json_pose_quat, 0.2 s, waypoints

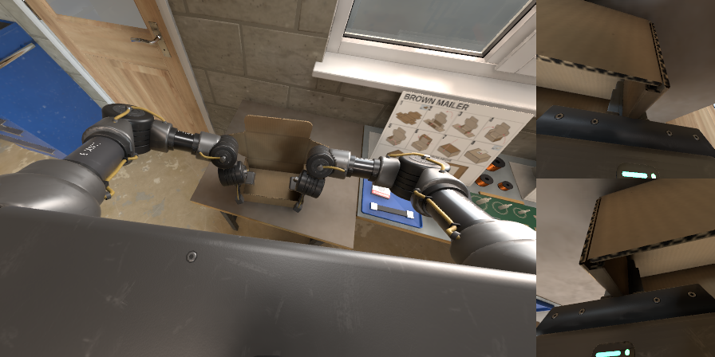R 462 -87 22, 40 -1 -92, 3 100 0, 9. L 465 153 22, 39 -1 -92, 2 100 0, 10. Base. Camera 113 8 724, 46 6 -88, 13 -99 0
{"right": {"position": [0.462, -0.087, 0.022], "rotation": [0.205, 0.013, 0.979, -0.002], "gripper": 0.009}, "left": {"position": [0.465, 0.153, 0.022], "rotation": [0.201, 0.009, 0.979, -0.001], "gripper": 0.010}, "base": [0.000, 0.000, 0.000]}

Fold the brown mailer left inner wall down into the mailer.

{"right": {"position": [0.463, -0.088, 0.021], "rotation": [0.219, 0.013, 0.976, -0.003], "gripper": 0.030}, "left": {"position": [0.466, 0.153, 0.021], "rotation": [0.216, 0.008, 0.976, -0.003], "gripper": 0.029}}
